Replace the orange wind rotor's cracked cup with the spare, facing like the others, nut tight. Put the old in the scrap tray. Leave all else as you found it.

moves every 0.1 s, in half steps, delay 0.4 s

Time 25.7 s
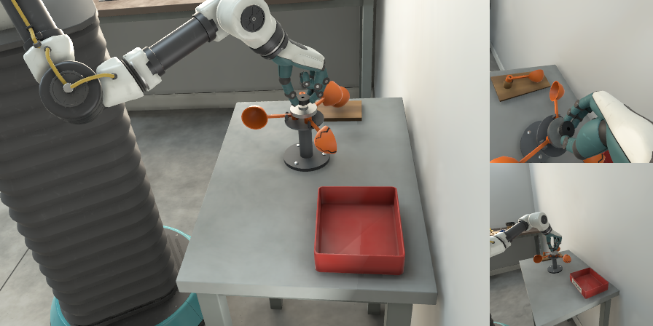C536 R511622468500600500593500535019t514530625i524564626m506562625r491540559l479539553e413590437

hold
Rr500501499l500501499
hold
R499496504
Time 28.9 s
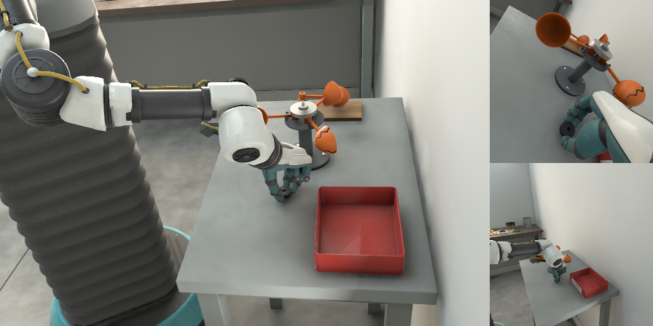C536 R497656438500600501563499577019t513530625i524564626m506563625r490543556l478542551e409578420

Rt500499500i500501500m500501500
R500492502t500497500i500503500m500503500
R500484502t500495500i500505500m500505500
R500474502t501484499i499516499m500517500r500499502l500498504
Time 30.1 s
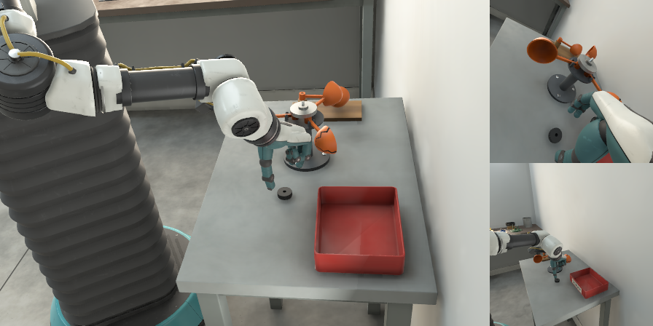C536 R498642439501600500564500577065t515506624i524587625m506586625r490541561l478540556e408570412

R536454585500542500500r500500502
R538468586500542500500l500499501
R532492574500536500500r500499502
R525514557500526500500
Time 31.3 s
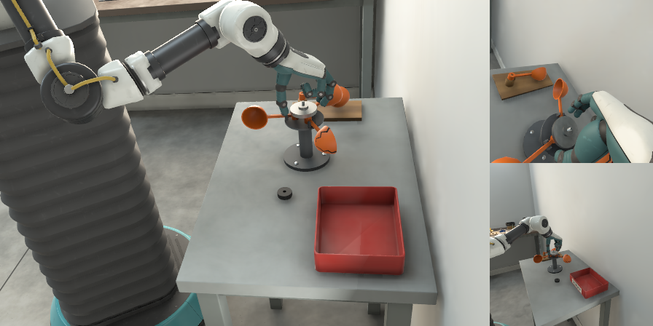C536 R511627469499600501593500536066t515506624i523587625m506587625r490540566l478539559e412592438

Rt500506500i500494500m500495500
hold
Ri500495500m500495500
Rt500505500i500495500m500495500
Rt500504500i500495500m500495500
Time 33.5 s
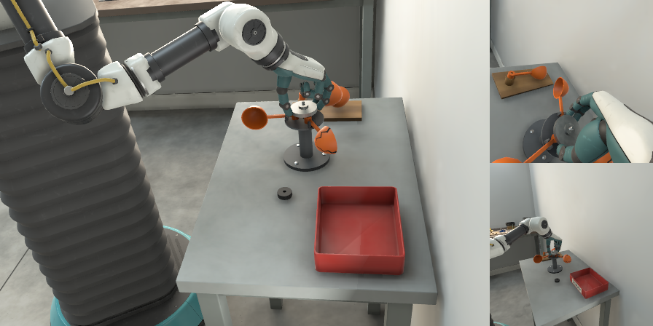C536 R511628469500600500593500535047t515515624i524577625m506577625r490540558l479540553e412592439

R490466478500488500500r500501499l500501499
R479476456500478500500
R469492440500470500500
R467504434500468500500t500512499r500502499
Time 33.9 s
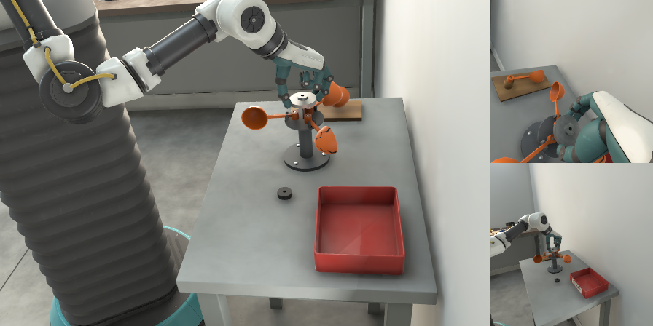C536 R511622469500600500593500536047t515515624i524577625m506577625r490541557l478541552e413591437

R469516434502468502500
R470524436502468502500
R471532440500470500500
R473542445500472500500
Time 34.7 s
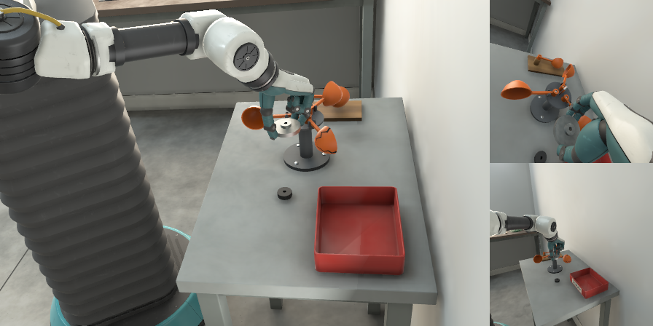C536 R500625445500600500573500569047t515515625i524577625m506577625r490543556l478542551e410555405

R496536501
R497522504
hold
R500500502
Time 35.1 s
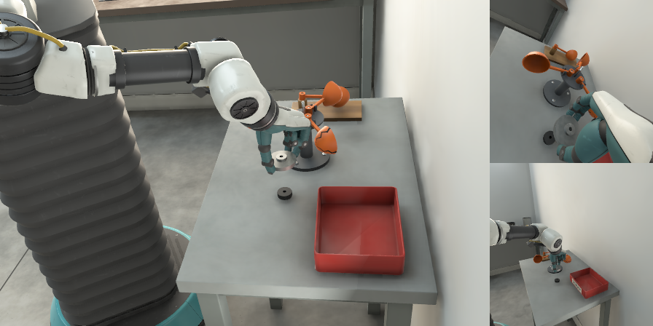C536 R497638438500600500564500577047t515515625i524577625m506577625r490543556l478542551e409560407

hold
hold
R500506500
R500518500500500502500
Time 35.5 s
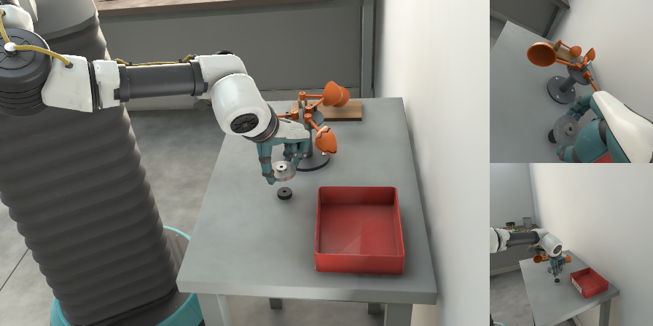C536 R497642438500600500563500577047t515515625i524577625m506577625r490543556l478542551e408567411

R500530502
R500538502
R500536502
R500528502
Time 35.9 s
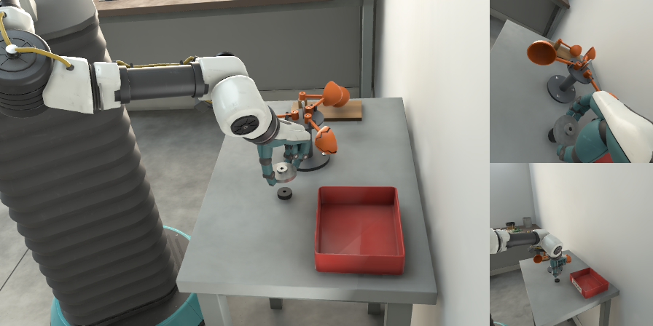C536 R497644438500600500564500577047t515515625i524577625m506577625r490543556l478542551e408568411

R498516502
R498508502
hold
hold
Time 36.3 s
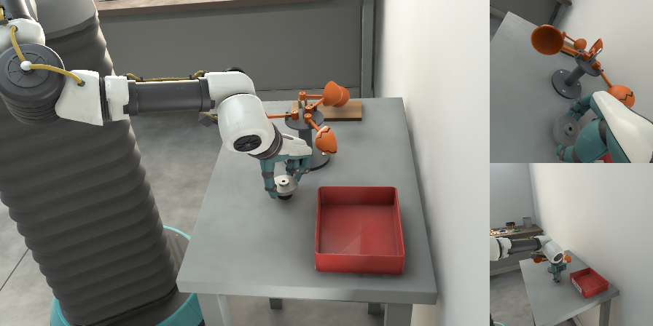C536 R497652438499600500564501577047t515515625i524577625m506577625r490543556l478542551e409575417

hold
R500496502500498500500t501507500i500497500m500497500
Rt499500500i500499500m500499500
Rt500498500i500502500m500502500
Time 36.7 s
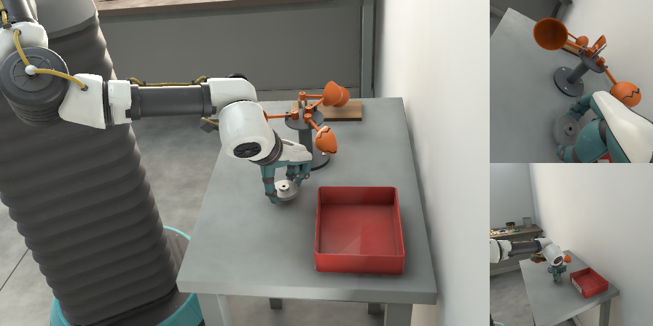C536 R497654438499600500564501577047t515515625i524577625m506577625r490543556l478542551e409577419

R498492502t500496500i500504500m500504500
R498482502t500492500i500509500m500510500r500499502l500499501
R498472502t500494500m500508500r500497503l501497503
R500470502t500497500r500498506l500499504
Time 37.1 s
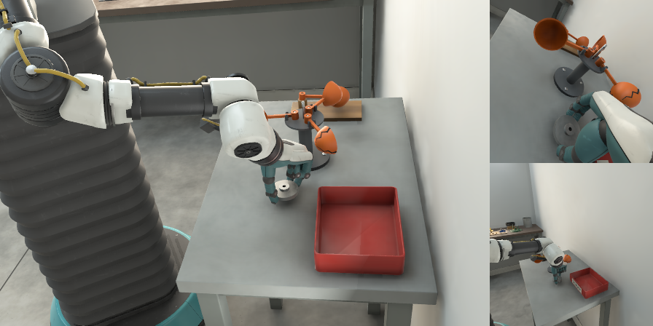C536 R497654438499600500563500578049t515513625i524578626m506577626r490543556l478542551e409577419

R499474504r500499504l500499503
R500484502l500501504
R500492502r500500502l501499504
Rl501499504
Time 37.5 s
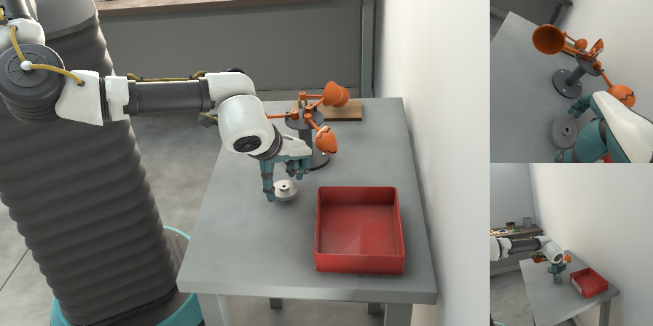C536 R497650438499600500563501578065t515506625i524586626m506586626r490541558l478540553e409575417

Rr500500502
R498494502t500504500i500495500m500494500r500500503
R498484502t500510500i500489500m500488500
R500468502500502500500i500488500m500488500
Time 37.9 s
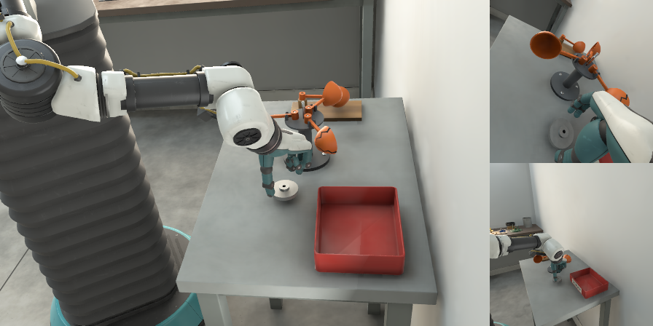C536 R497648438499600500563500578065t515507625i524587626m506587626r490540563l479539558e409573415

R503442505500504500500t500510500i500488500m500488500
R505420507500506500500t500510500i500488500m500488500
R513400516500512500500t500510500i500494500m500494500
R524394528500520500500t500503499m500499499
R539404543500532500500t501505499i499495499m500496499l500500499
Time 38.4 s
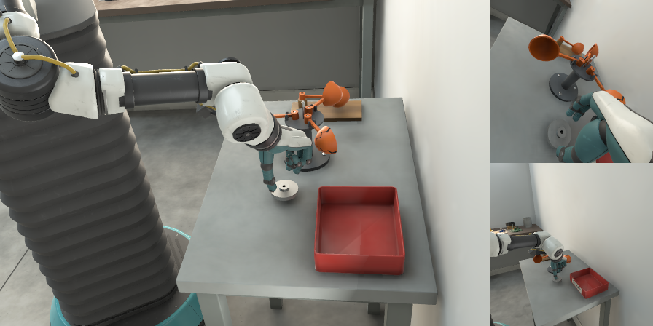C536 R497645438499600500563500577047t515514625i524577626m506577626r490540566l479539559e409570413

R550424553500540500500t500504500i500497500m500498500l500501500
R554458556500544500500t500503500i500498500m500499500
R556486554500544500500t500502500m500500501l500500501
R547516546500538500500
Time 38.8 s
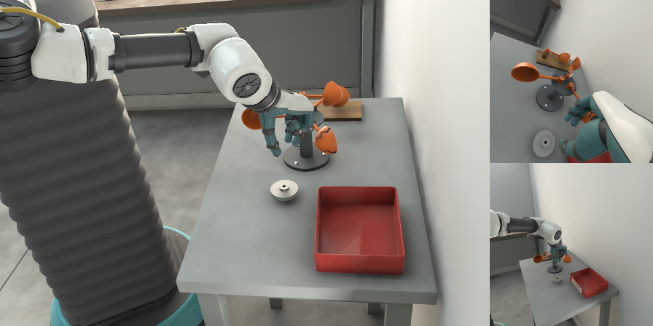C536 R500627440499600500570500572028t515525625i524567626m506567625r490540566l479539559e411552404

R534544536500528498500
R516558523498516500500m500500499
R504558511498506500500
R499544504
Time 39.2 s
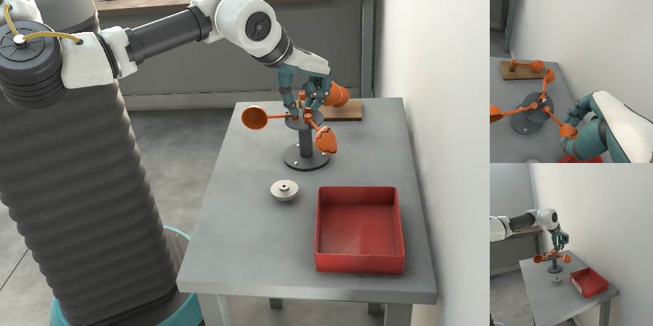C536 R511617451499600500588500548022t515528624i524564625m506565625r490540566l479539559e414569414

R496532499
R498518502
R498506502
hold
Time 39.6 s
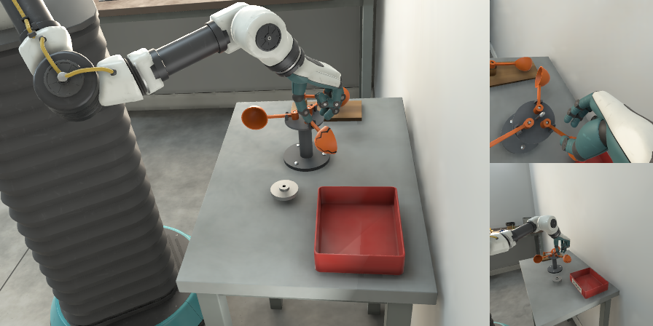C536 R516627456499600500593501536021t515528624i524564625m506565625r490540566l478539560e416585430

hold
Rt500504500i500495500m500496500
R498494500
Rt500504500i500494500m500496500
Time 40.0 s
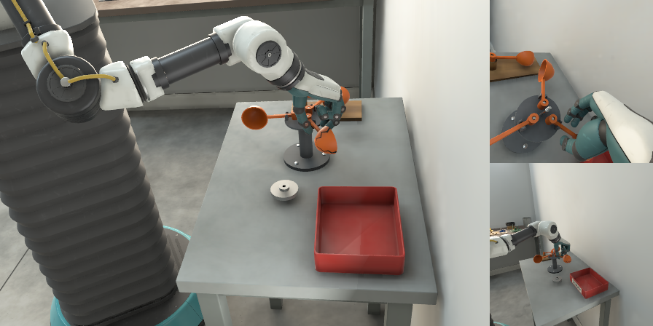C536 R516632456500600500593500536021t515529624i524564625m506565625r490540566l478539560e415587433

R498496502t500504500i500494500m500496500
Rt500504500i500494500m500496500
Rt500504500i500494500m500496500
Rt500504500i500495499m500496500
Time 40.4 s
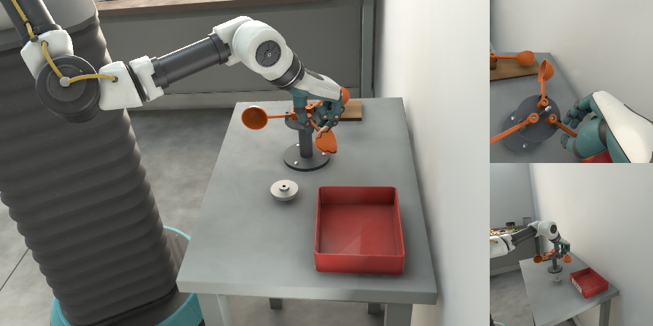C536 R516632456500600500593500536014t515532624i524560626m506562625r490540566l478539560e415587432

Rt499500500i500499499m500496500
Rm500495500
Rm500495500
Rt501507498i499496499m500500499l500500499
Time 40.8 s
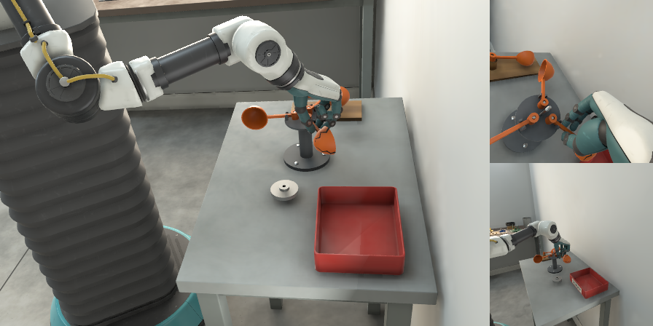C536 R516632456500600500593500536005t515535625i524554626m506557625r490540566l478539560e415587432

Rt501512497i498494499m500498498r500500498l501500497
Rt501515496i498493498m500496497r500500497
Rt501513496i498492497l501501497
Rm499494497r500500497l501500497
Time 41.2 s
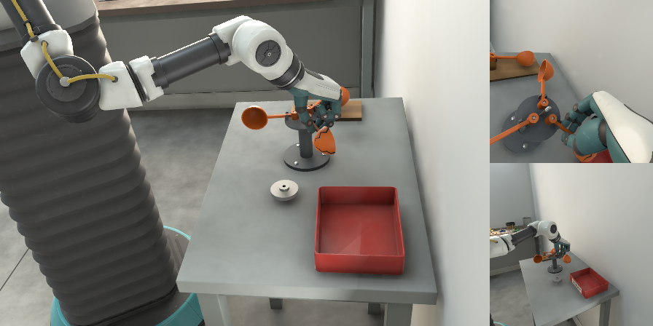C536 R516632456500600500593500536004t515535625i524554625m506553626r490540566l478539560e415587432

Rr500500497l500500498
Rl500500498
Rr499500497l500500498
hold
Rr500501497l500501498
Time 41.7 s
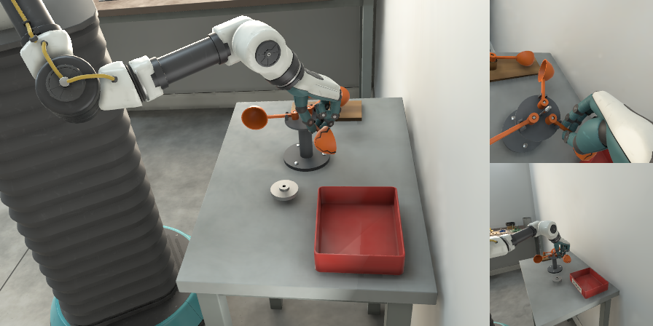C536 R516632456500600500593500536001t515537624i524554626m507554625r491540562l479540556e415587432

R498494502
R500488502
R500482502r500501499l500501499
R500476502
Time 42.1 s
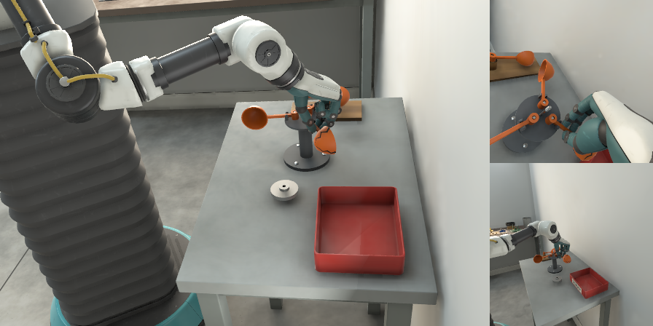C536 R516632456500600500593500536001t515537624i524554626m506554625r490540559l479539553e415587432

R498472502
R498470502r499501499
R497480504
hold
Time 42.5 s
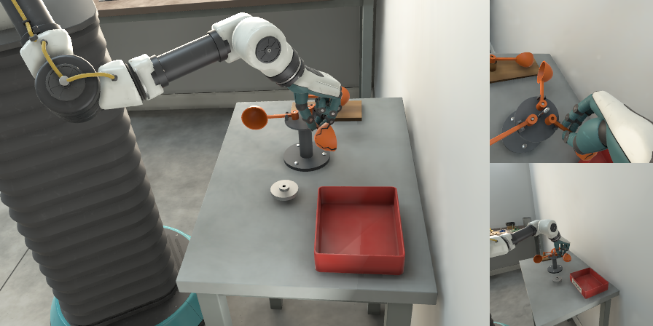C536 R516630456500600500593500536001t515537624i524553626m506554625r490541557l478541551e415586432

hold
R500496502
R500496500
R501490492
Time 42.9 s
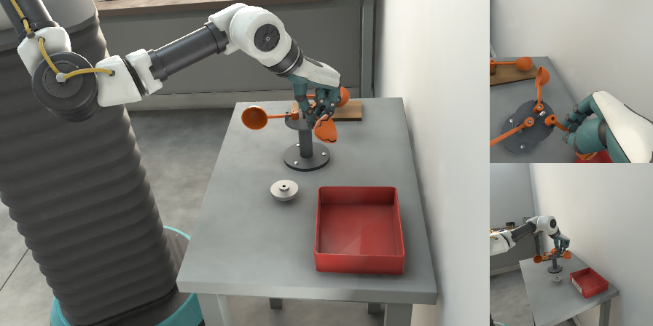C536 R516626456500600500593500536001t515537624i524553626m506554625r490542556l478541551e415584430

R503484482498500498500
R507490457492500497500
R512502431488500496500
R515512413488500496500
R517518410488500496500
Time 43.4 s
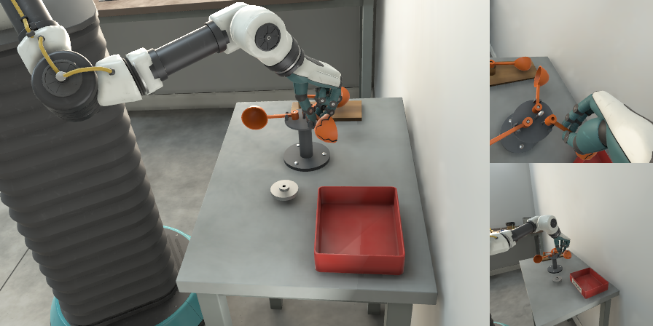C536 R516625455500600500593500536001t515537624i524553626m506554625r490542556l478541551e416584429

R517522410487500494500
R517524414487500494500
R517528414487500494500
R516528416487502496500
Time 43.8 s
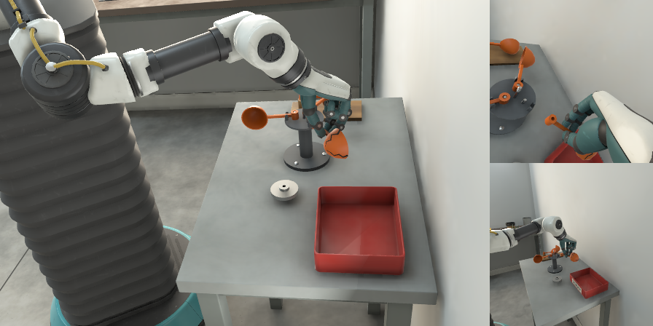C536 R519626439503600493593500536001t515537624i524553626m506554625r490542556l478541551e416578423

R514530427488502496500
R509530445490500496500
R505528468
R500520490
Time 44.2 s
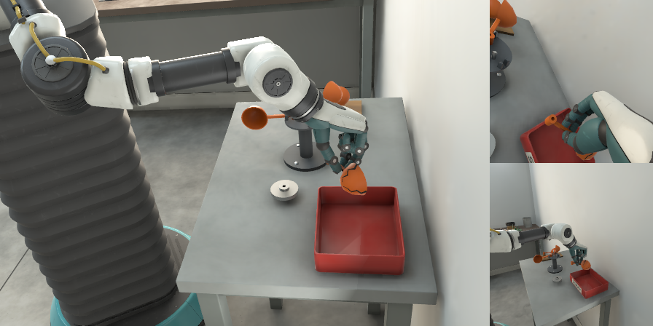C536 R523632420506599484593500536001t515537624i524553626m506554625r490542556l478541551e418576422

R498508502
hold
hold
hold
